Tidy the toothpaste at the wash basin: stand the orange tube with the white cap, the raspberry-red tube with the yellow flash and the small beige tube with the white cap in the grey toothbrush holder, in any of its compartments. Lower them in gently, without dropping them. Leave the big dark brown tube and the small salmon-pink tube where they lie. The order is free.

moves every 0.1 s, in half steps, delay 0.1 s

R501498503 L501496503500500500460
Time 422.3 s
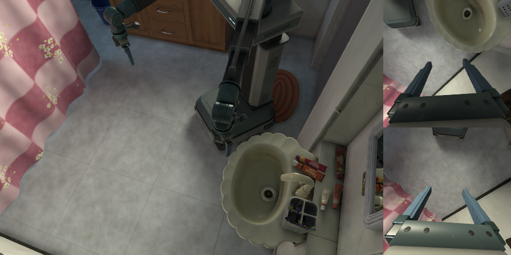C559 R400754502500600500544500410080e418691521 L506754379500600500543500410080e514691403

L512496503497502497460
L532496500494506493460
L556494499489510489500
L578492499485512483460
L595488499484516476464
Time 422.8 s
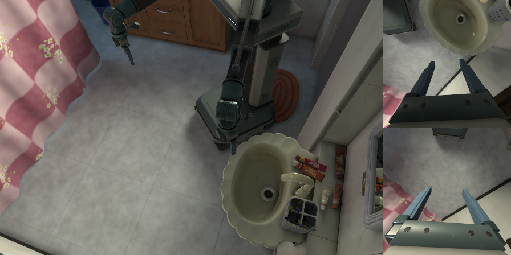C559 R400754502500600500544500410080e418691521 L515754378506600494538492408056e517691405

L605484501483520472500
L613478502485522468500
L616472507485522466500
L614468511486522464500
L613462514489522463500
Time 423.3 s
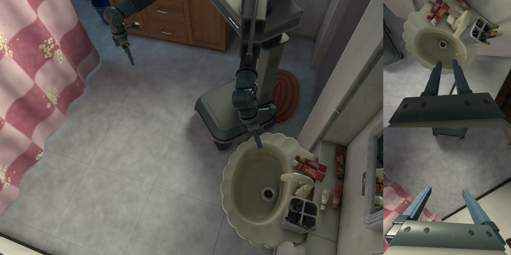C559 R400754502500600500544500410080e418691521 L545749378531592476514471405027e530691416

L609458517491522462500
L606454520494524461500
L604448524495524457500
L602442530499524454500
L596440534501524453500
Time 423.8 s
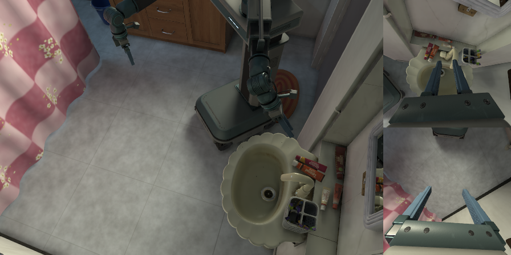C559 R400754502500600500544500410080e418691521 L574738382555574461481466408027e542691430

L595434537504524452500
L583434539506520453500
L571438539509518456500
L554446532508514462500
R501498503 L539458526507510472500
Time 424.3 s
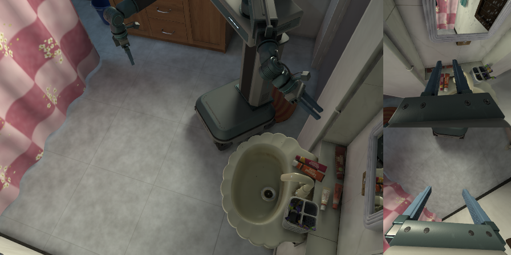C559 R400754502500600500544500410080e418691521 L595723391571551453453484413027e551691446

L521472517503506482500
L510486508
hold
L501498503500500500500
hold
hold
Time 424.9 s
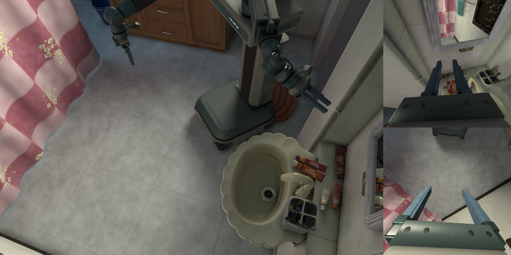C559 R400754502500600500544500410080e418691521 L601718394576542450447494415027e554691451

hold
hold
L500496504
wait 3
R501500503 L501500503
R501504503 L501504503
R501512503e500514500 L501510503e500514500
R501518503e499522502 L501518503e499522502
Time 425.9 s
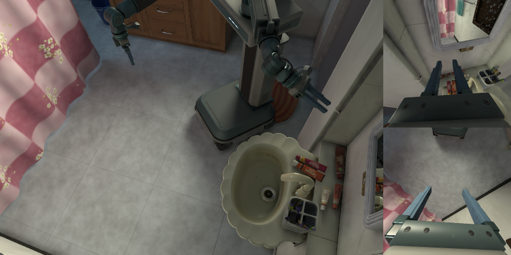C559 R400754502500600500544500410080e418692521 L601718395576542450447495415027e554692451

R499526502e499528502 L500526504e499528502
R499532502e500534500 L500532504e499534502
R501538503e500540500 L501538503e500540500
R501544503e501542503 L501542503e501542498
R501550503e499544502 L501548503e503544499
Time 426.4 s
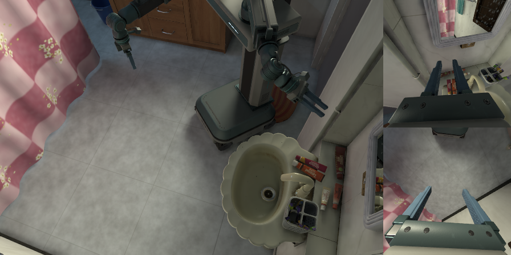C559 R400763502500600500544500410080e418700521 L601727395576542450447495415027e554700451

R501556503e499544502 L501554503e503544499
R501554503e499542502 L501552503e503542499
R501556503e500544500 L501548503e500544500
R499554502e500544500 L499544502e500544500
R499556502e500544500 L499546502e500544500
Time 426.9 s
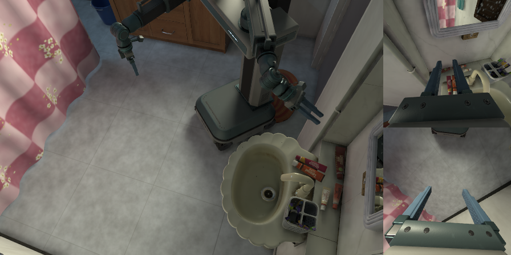C559 R400775502500600500544500410080e418712521 L601740395575544451447495415027e554712451

R501554503e499544502 L501546503e500544500
R501554503e501544503 L501546503e502544501
R501554503e500542500 L500546504e500542500
R501554503e500544500 L500546504e500544500
R501554503e500544500 L501546503e500544500
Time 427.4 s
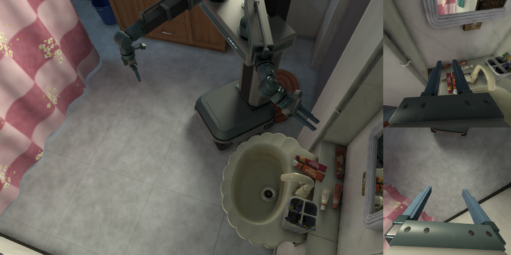C559 R400788502500600500544500410080e418725521 L601753395575544451447495415027e554725451

R499556502e500544500 L501546503e501544498
R499556502e500544500 L501548503e500544500
R501552503e499542502 L499544502e500542500
R501554503e501544503 L499544502e500544500
R501554503e500544500 L501546503e500544500
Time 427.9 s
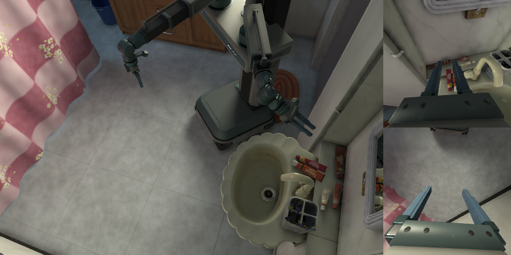C559 R400800502500600500544500410080e418737521 L601765395575544451447495415027e554737451

R501554503e500542500 L501546503e502542501
R501554503e500544500 L501546503e502544501
R499556502e500544500 L501546503e500544500
R499554502e500544500 L501546503e500544500
R501554503e500544500 L499546502e500544500
